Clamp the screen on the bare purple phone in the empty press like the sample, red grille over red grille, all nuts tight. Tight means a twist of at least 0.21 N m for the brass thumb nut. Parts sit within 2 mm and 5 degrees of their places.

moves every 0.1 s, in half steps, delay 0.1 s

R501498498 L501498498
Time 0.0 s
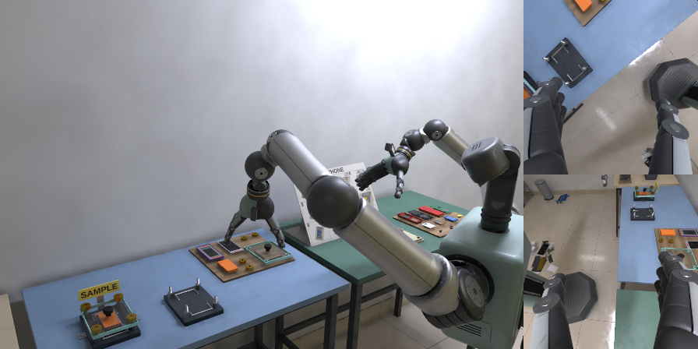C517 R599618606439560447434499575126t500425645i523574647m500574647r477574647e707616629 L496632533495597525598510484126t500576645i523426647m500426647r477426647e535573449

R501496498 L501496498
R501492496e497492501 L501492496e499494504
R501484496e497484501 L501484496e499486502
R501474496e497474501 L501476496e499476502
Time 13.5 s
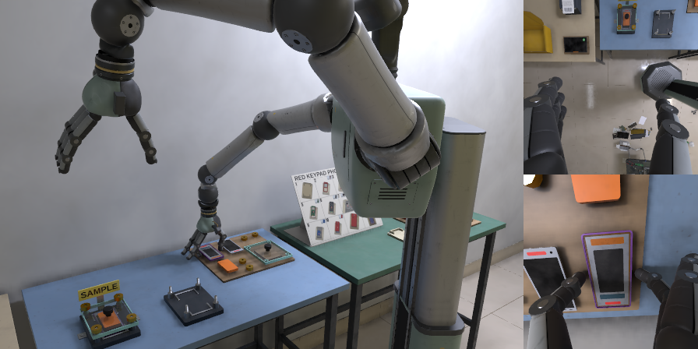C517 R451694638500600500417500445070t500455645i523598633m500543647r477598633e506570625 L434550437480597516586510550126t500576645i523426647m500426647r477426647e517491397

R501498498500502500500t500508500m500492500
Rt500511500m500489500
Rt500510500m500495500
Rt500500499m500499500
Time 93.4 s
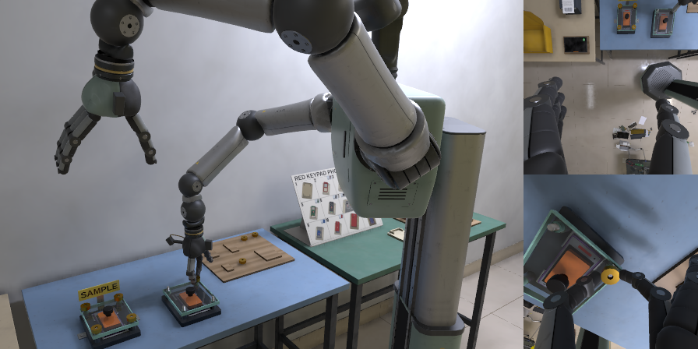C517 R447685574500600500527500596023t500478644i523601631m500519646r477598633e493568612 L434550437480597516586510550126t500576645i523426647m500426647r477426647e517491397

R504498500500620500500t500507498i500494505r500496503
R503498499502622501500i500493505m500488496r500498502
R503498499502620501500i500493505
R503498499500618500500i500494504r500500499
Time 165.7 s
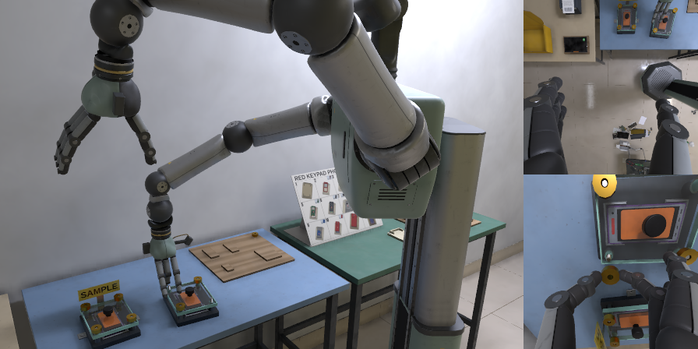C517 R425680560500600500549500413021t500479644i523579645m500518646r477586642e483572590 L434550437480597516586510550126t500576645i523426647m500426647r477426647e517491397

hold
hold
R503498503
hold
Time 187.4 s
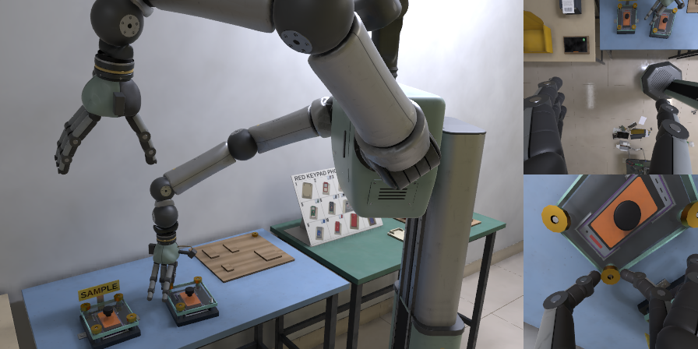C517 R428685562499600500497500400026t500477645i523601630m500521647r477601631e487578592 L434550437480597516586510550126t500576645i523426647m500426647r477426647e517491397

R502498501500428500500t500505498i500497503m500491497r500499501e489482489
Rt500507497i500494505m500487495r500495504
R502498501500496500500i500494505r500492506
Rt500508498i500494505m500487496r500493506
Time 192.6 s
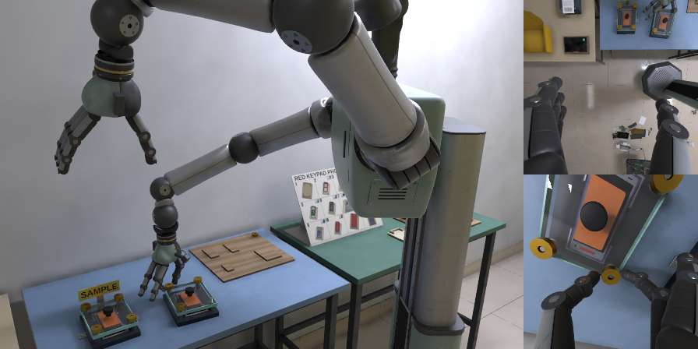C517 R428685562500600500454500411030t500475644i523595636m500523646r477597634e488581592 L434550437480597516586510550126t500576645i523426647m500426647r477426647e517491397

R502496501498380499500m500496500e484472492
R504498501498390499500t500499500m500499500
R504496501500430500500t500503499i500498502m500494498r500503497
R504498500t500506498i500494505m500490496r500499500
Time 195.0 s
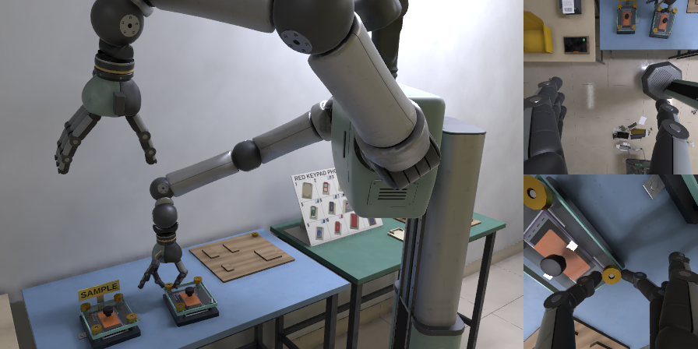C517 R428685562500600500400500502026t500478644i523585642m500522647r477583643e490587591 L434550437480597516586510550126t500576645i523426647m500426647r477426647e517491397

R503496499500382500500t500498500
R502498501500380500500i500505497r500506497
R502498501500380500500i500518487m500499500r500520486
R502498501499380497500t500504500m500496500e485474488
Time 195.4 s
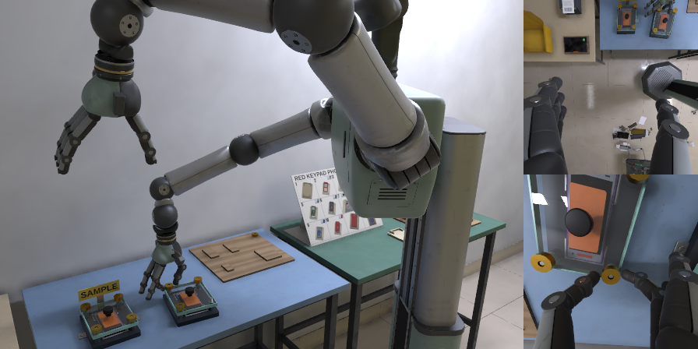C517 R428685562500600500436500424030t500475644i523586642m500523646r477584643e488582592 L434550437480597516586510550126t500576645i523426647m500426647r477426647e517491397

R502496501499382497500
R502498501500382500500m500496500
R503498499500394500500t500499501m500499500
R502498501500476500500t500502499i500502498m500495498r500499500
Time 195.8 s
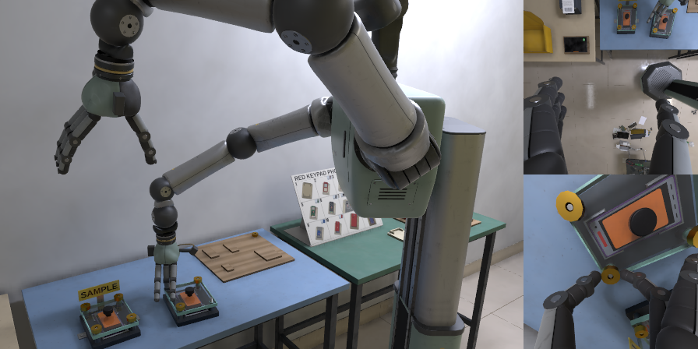C517 R428685562500600500519500402025t500478644i523600632m500520647r477602630e486577592 L434550437480597516586510550126t500576645i523426647m500426647r477426647e517491397

R502498501499564502500t500505498i500498501m500490496r500496503
R506500502500606500500t500507498i500495504m500488496r500494505
R504498501500614500500i500493505r500494505e504518491
R504498501502612501500t500507498i500495504m500489496r500494505
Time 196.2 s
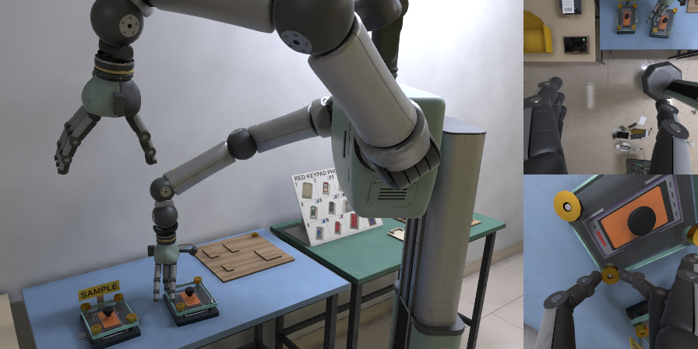C517 R428685562500600500496500400022t500479644i523596635m500518646r477599632e487579592 L434550437480597516586510550126t500576645i523426647m500426647r477426647e517491397

R504498500502614501500i500497502m500489496r500494505
R504498500499614502500i500499501m500488496r500493504
R504498500499612502500t500507498r500493504
R504498500500612500500i500498501r500494504
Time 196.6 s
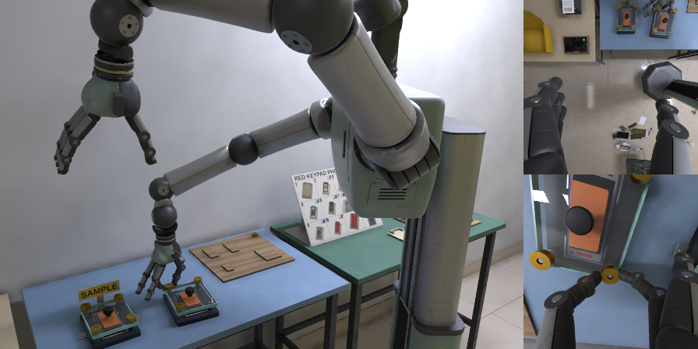C517 R428685562500600500423500437021t500479644i523590639m500518646r477592638e488583592 L434550437480597516586509550126t500576645i523426647m500426647r477426647e517491397

R504498500500612500500i500499501r500493504
R504498500502612501500
R504498500502604501500i500498501r500496502
R502498501499566502500i500499501r500496502
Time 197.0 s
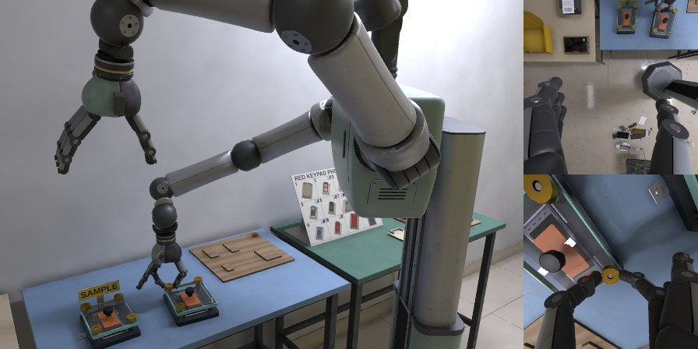C517 R428685562501600500401501515022t500479644i523589640m500519646r477584643e490588591 L434550437480597516586510550126t500576645i523426647m500426647r477426647e517491397

R505498504500526500500r500496502
Ri500499501
Ri500499500
R505498504i500501499r500498500
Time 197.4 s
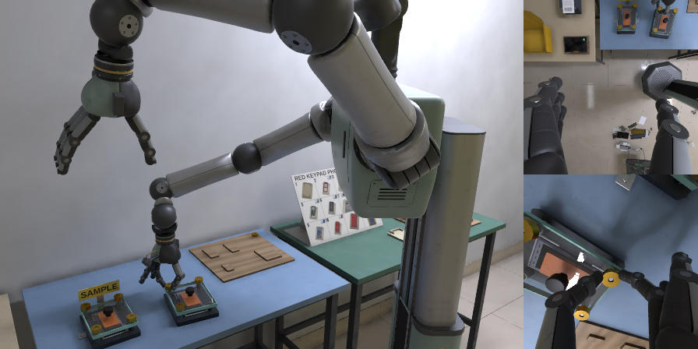C517 R428685562500600500410501544020t500480644i523588641m500518646r477580645e491589590 L434550437480597516586509550126t500576645i523426647m500426647r477426647e517491397

Rt500504499i500501499m500491497r500499500
Rt500501499i500503498m500497499r500501500
Rt500499500i500503498m500501500
hold
Rt500499500m500501500
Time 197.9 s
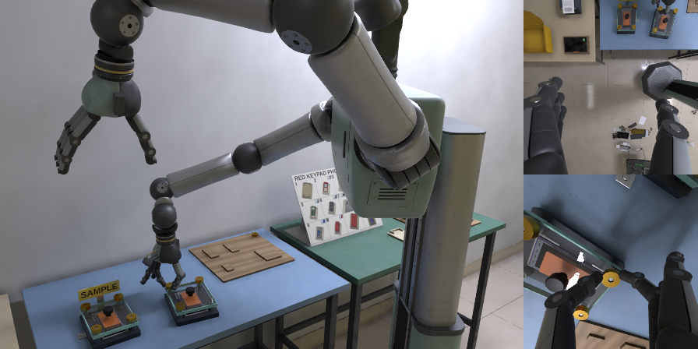C517 R428685562501600500410501544023t500479644i523584643m500519646r477580645e491589590 L434550437480597516586510550126t500576645i523426647m500426647r477426647e517491397

Rt500499500m500501500
Rt500497500m500503500
Rt500496500m500504500
Rt500497500m500503500
Rt500498500i500509494m500502500r500511494
R502498501500492500500t500498500i500514491m500501500r500516490e493488495
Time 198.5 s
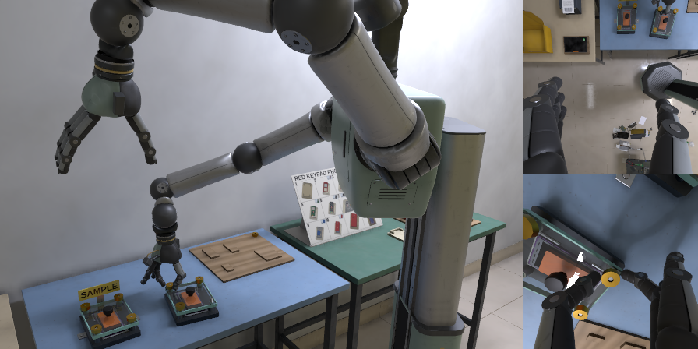C517 R428685562501600500410501544030t500476644i523584643m500523646r477580645e491589590 L434550437480597516586510550126t500576645i523426647m500426647r477426647e517491397

R504496506500450500500i500512491m500501500r500515490
R505494510500406500500i500507495
R506496507500384500500i500509493r500509493
R506496502498380499500i500507494m500501500r500507494
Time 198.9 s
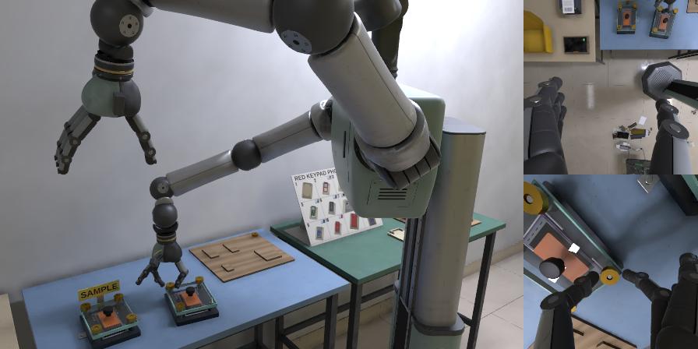C517 R428685563500600500400500510033t500474644i523595635m500524646r477595635e490587592 L434550437480597516586510550126t500576645i523426647m500426647r477426647e517491397

R504498501498382499500r500506495
R502498501500390500500m500499500
R502498501500430500500t500504500i500503497m500496500
R502498501500476500500
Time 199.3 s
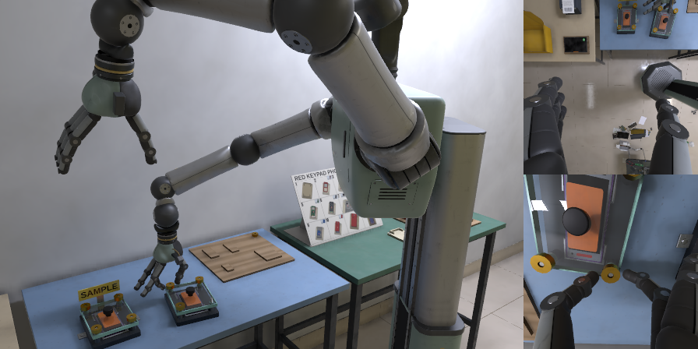C517 R428685563500600500429500430033t500474644i523599632m500525646r477600631e489583593 L434550437480597516586510550126t500576645i523426647m500426647r477426647e517491397

R504498501m500496500
Rt500503500m500496500
Rt500503500m500496500
Rt500500501m500499500
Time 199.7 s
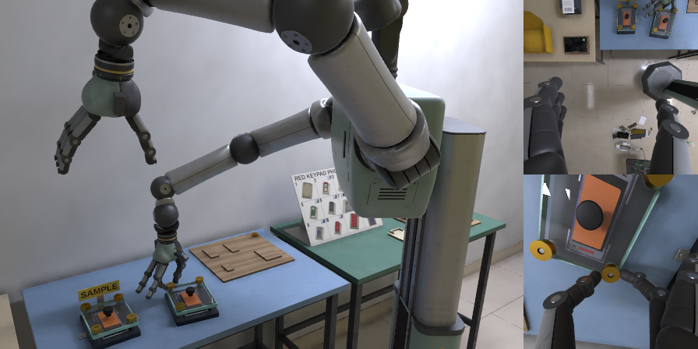C517 R428685563500600500437500423024t500478644i523599632m500520647r477601631e489582593 L434550437480597516586510550126t500576645i523426647m500426647r477426647e517491397

Rt500503499i500502498m500494498r500500499
Rt500506498i500499501m500489496r500497502
Rt500507498i500496503m500488496r500494505
Rt500508498i500494504m500488496r500494505
Ri500494505r500495503
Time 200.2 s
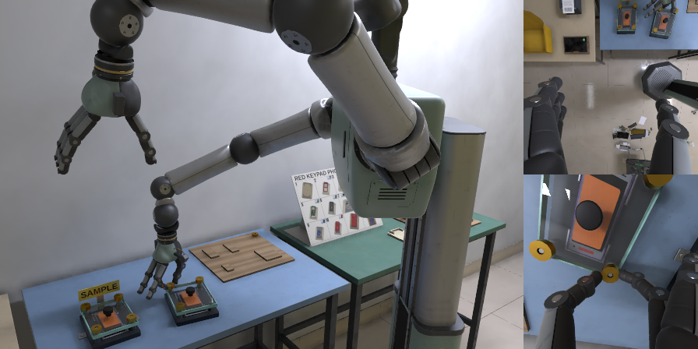C517 R428685563500600500437500423021t500479644i523596635m500518646r477594636e489582593 L434550437480597516586510550126t500576645i523426647m500426647r477426647e517491397

Ri500493504r500496503
Ri500493504m500488496
Ri500493504r500495503
Rt500510496i500493504m500484494r500499501
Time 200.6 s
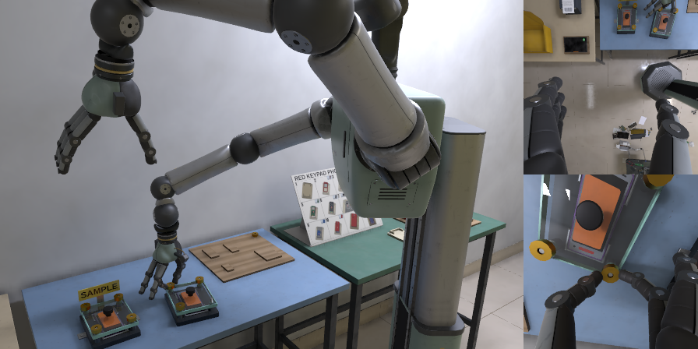C517 R428685564500600500437500423021t500480644i523587640m500518646r477590639e489582593 L434550437480597516586510550126t500576645i523426647m500426647r477426647e517491397

Rt500518492m500472487r500501499
Rt500525488i500496502m500463479r500500499
R502500501500504500500i500497501r500499500
R502502501500508500500i500497501m500463479r500496502
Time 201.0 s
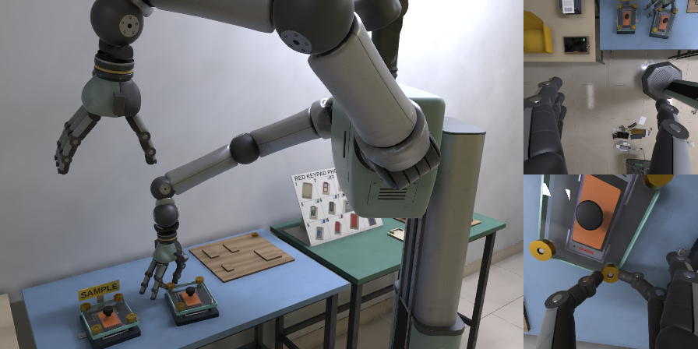C517 R428685564500600500436500423019t500481644i523582644m500517646r477588640e489582593 L434550437480597516586510550126t500576645i523426647m500426647r477426647e517491397

R503504499500508500500i500497501r500493504
R503506499500510500500
R502506501500518500500
R502506501499526502500
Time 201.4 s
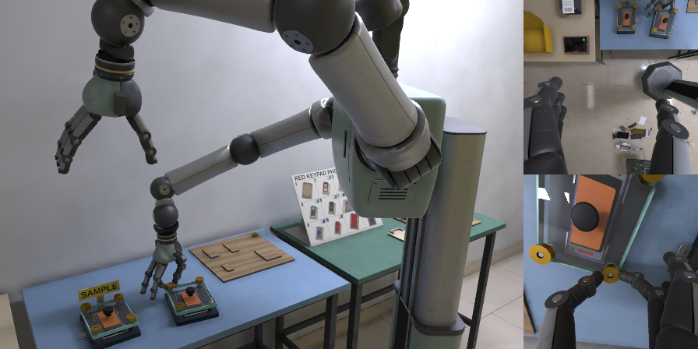C517 R428685564500600501431501428019t500481644i523578644m500517646r477582643e489583592 L434550437480597516586510550126t500576645i523426647m500426647r477426647e517491397

R504506500499530502500r500498501
R504506500500532500500
R503506499500532500500
R503506499500532500500
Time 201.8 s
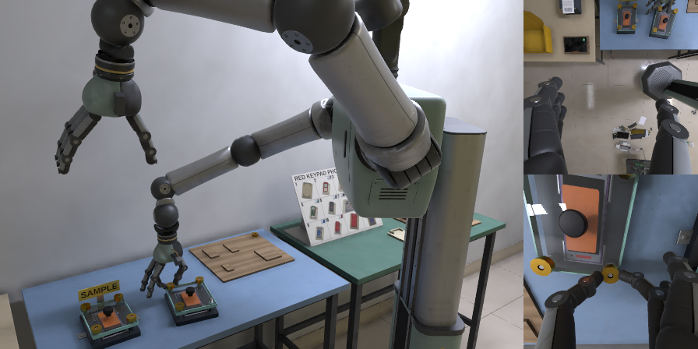C517 R428685564500600500418500443019t500481644i523578645m500517646r477580644e489584593 L434550437480597516586510550126t500576645i523426647m500426647r477426647e517491397

R504504500500532500500
R504504500500530500500
R503506499500520500500
R503504499500510500500
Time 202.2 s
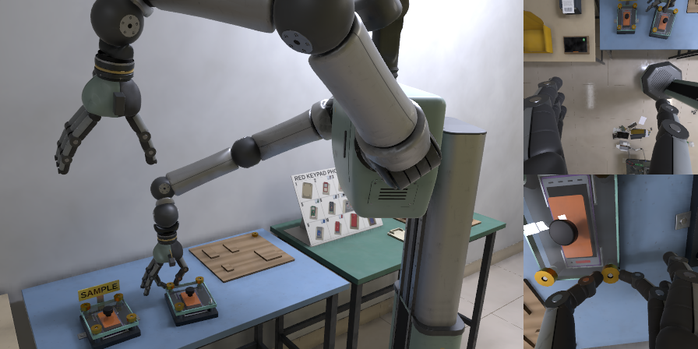C517 R428685564500600500408500461020t500480644i523578645m500518646r477580644e490585592 L434550437480597516586510550126t500576645i523426647m500426647r477426647e517491397

hold
hold
hold
hold
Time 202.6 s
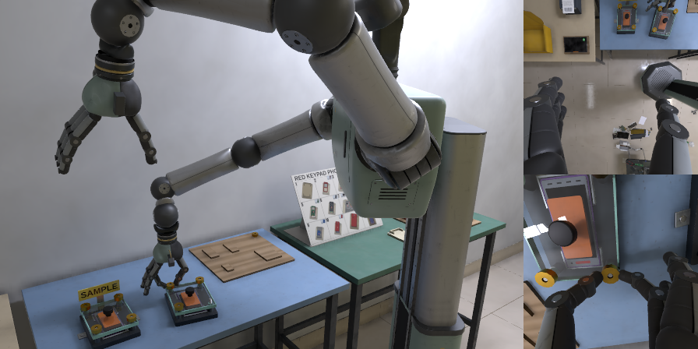C517 R428685564500600500408500462020t500480644i523578645m500517646r477580644e490585592 L434550437480597516586510550126t500576645i523426647m500426647r477426647e517491397

hold
hold
R503500499t500519492m500471486r500499500
R503496499t500507498m500489497
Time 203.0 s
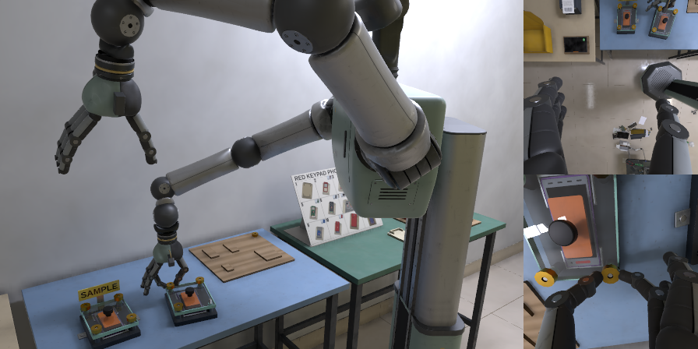C517 R428685564500600500408500462020t500480644i523578645m500517646r477580644e490585592 L434550437480597516586510550126t500576645i523426647m500426647r477426647e517491397

R503496499t500499500m500500501r500501500
Rm500501500r500501500
hold
Rt500500499m500500499
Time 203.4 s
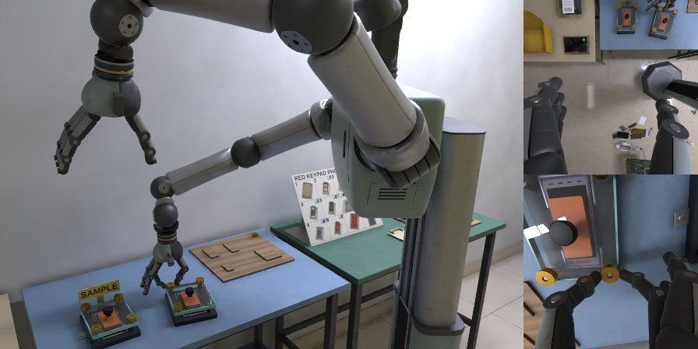C517 R428685564500600500407500463024t500478644i523578645m500519647r477580644e490585593 L434550437480597516586510550126t500576645i523426647m500426647r477426647e517491397

Rt500498499m500502499
Rt500496499m500503499
Rt500496500m500503499
Rt500498500i500503499m500503500r500503499
Rt500499501i500512494m500503501r500512493
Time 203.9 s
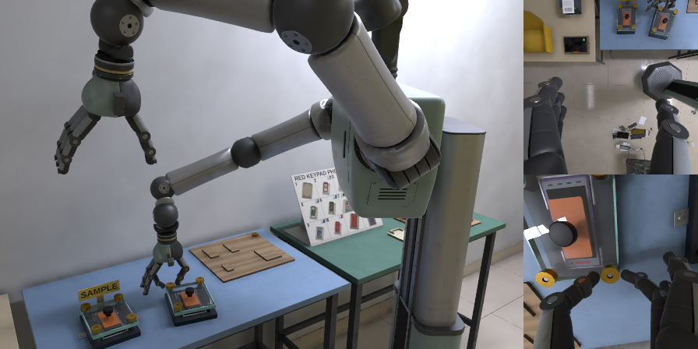C517 R428685563500600500407500463030t500475643i523578645m500522645r477580645e490585593 L434550437480597516586510550126t500576645i523426647m500426647r477426647e517491397

Rt500499501i500514492r500516490
Ri500514492r500513491
Rt500499501i500513491r500508494
Ri500510492r500505496
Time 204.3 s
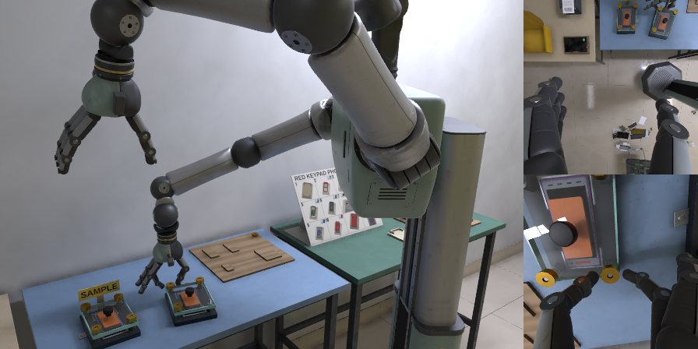C517 R428685563500600500407500463034t500473644i523594636m500525646r477595635e490585593 L434550437480597516586510550126t500576645i523426647m500426647r477426647e517491397

Ri500506494m500501500
R504494501
R506472507r500504496e496484511
R511450515500496500500r500504496
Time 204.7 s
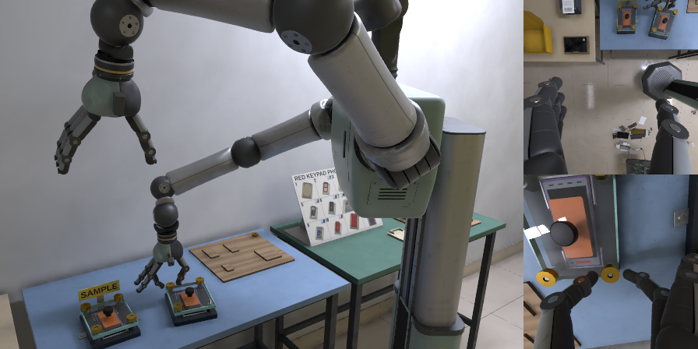C517 R429684564500600500407500463035t500473645i523598633m500525646r477599633e490585593 L434550437480597516586510550126t500576645i523426647m500426647r477426647e517491397

R527450542500476500500i500504496
R541462571500456500500t500499500m500501500e528470577
R552480588498450499500e539470583
R553494591498454499500
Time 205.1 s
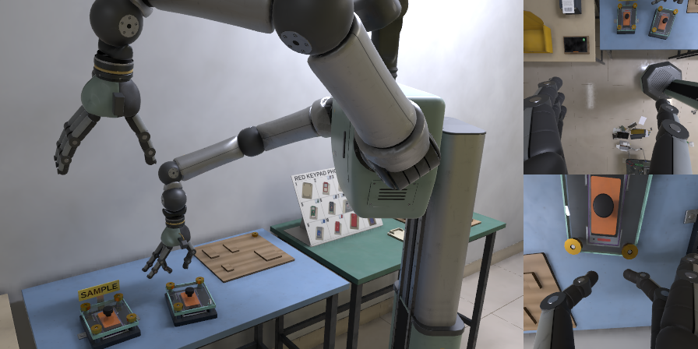C517 R434675575500600501417500444036t500473645i523598634m500526646r477599633e494579606 L434550437480597516586509550126t500576645i523426647m500426647r477426647e517491397

R555500592498456499500
R555498592500454500500i500504496
R554498589501454498500
R553498591501456498500
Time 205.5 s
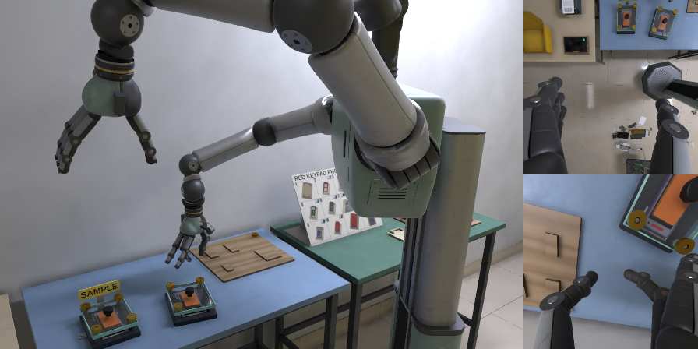C517 R446675595499600500441500419037t500472645i523597634m500526646r477599633e506575623 L434550437480597516586510550126t500576645i523426647m500426647r477426647e517491397

R553498591500456500500
R555498592498454499500
R555498592498454499500i500504497
R553498591500456500500
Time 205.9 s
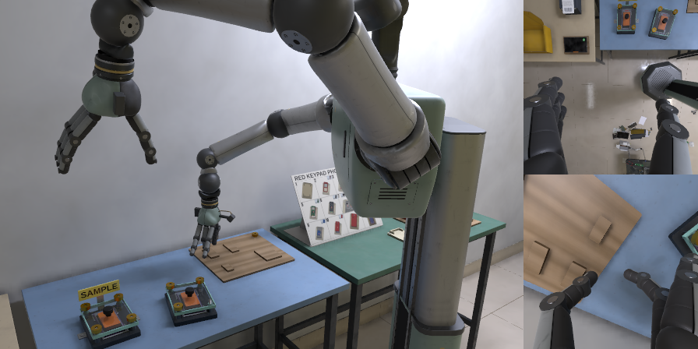C517 R457675614500600500471500404037t500472645i523597634m500526646r477599633e518570634 L434550437480597516586510550126t500576645i523426647m500426647r477426647e517491397

R554498589500456500500
R552498588500454500500i500504496
R554498589500454500500
R554498589500454500500i500504497
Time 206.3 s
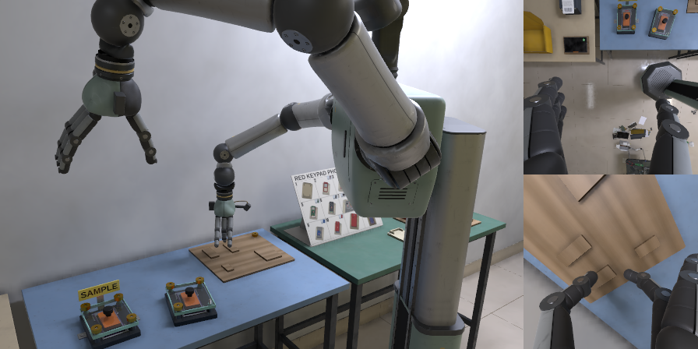C517 R468675634500600500505500400037t500472645i523600632m500526646r477599633e530565642 L434550437480597516586510550126t500576645i523426647m500426647r477426647e517491397

R555496592500454500500
R552496588500454500500
R554498589500454500500i500501499
R553498591500454500500
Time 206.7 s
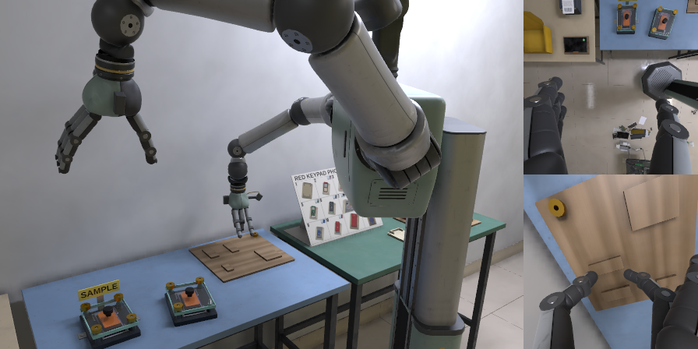C517 R479675654500600499538499408037t500472645i523603629m500526646r477599633e539560646 L434550437480597516586510550126t500576645i523426647m500426647r477426647e517491397

R554498589500454500500
R552502588502454501500
R546522575502454501500
R539542560501456498500
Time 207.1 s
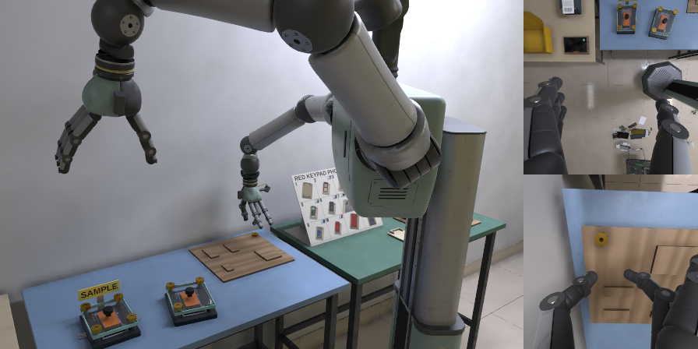C517 R490676674500600500567500426037t500472645i523602629m500526646r477599633e544559647 L434550437480597516586510550126t500576645i523426647m500426647r477426647e517491397

R522552536500472500500e466530487
R510546514
R502524501
R503506497
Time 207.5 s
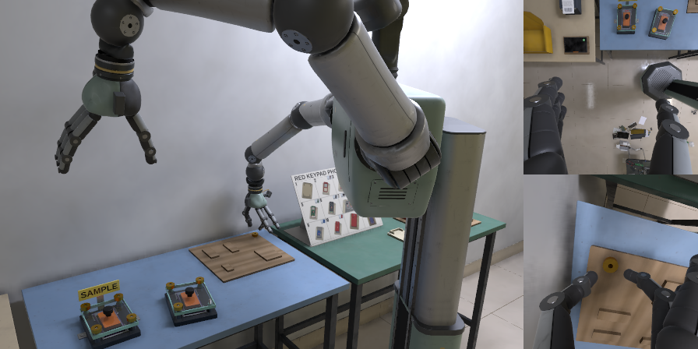C517 R494687681500600499578499438037t500472645i523602629m500526646r477599633e539564645 L434550438480597516586510550126t500576645i523426647m500426647r477426647e517491397

hold
hold
hold
hold
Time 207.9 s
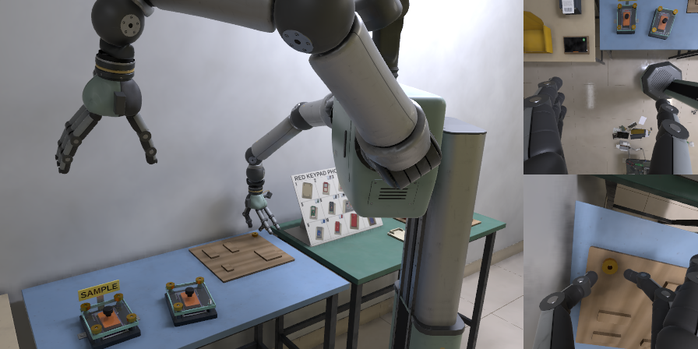C517 R494687681500600500578500438037t500472645i523602629m500526646r477599633e539565645 L434550437480597516586510550126t500576645i523426647m500426647r477426647e517491397

hold
R500498496
hold
hold
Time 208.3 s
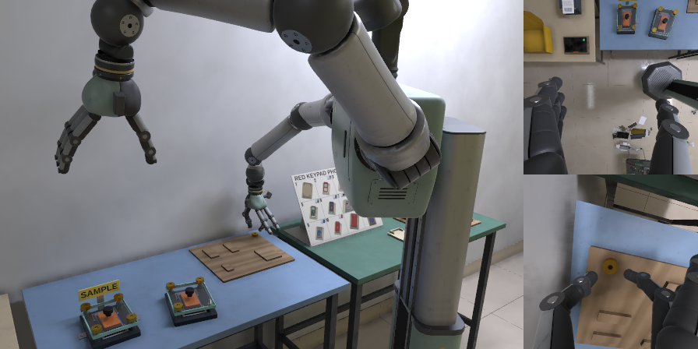C517 R494687681500600500578500438037t500472645i523602629m500526646r477599633e539565645 L434550437480597516586510550126t500576645i523426647m500426647r477426647e517491397

hold
hold
R502512501
R504528501502498501500
R503532499
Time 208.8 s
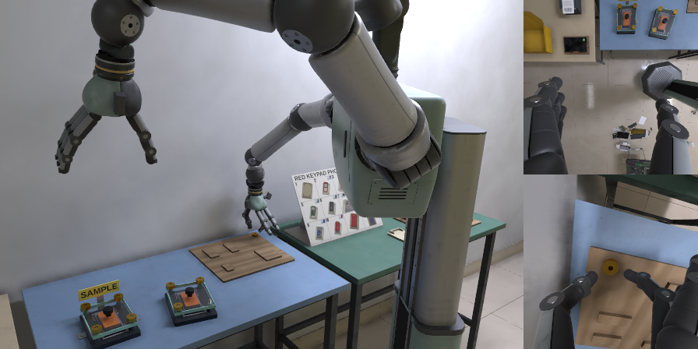C517 R494689681500600500578500438037t500472645i523602629m500526646r477599633e538565644 L434550437480597516586510550126t500576645i523426647m500426647r477426647e517491397

R503524499
R503514499
hold
hold
